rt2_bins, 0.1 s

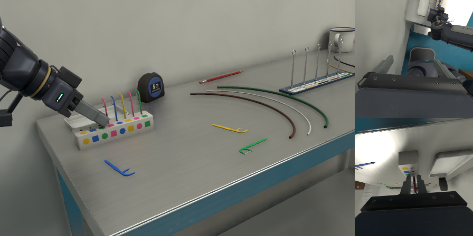R 554 56 846, 70 -12 -71, 17 99 0, 16. L 288 194 1176, 17 0 -99, 0 -100 0, 110. Camera 290 -514 1089, 58 72 -39, 76 -65 -6

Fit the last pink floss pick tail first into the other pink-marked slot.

0 128 128 128 128 128 128 218 128 128 128 128 128 128 0
